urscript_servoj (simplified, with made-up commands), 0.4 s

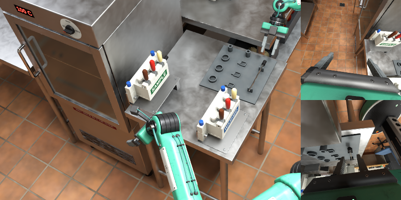R joints 105 63 -124 95 -37 63 -95, 549 -307 921, -14 68 -72, -97 -22 -2, 38. L joints 116 75 -93 110 80 -75 36, 611 441 1167, 64 0 -77, 0 -100 0, 110. Torso joints 601. Camera -56 895 2398, 47 -37 -80, -75 -64 -15
right: servoj([1.8329, 1.1027, -2.1586, 1.6604, -0.6413, 1.1044, -1.6557])
right: rq_move(168)
left: servoj([2.0159, 1.3177, -1.6315, 1.9131, 1.4030, -1.3052, 0.6241])
left: rq_move(0)
set_torso([0.601])

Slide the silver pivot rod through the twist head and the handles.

right: servoj([1.7753, 1.1059, -2.1552, 1.6425, -0.6237, 1.0626, -1.6640])
